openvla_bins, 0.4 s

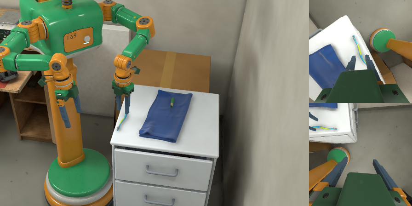R -299 52 1442, 11 82 56, -30 57 -77, 80. L -130 26 1617, -5 78 62, -85 -36 39, 29. Camera 1085, 5 -78 -62

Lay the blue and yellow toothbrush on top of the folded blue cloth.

128 128 128 128 128 128 254 128 146 143 130 108 113 94
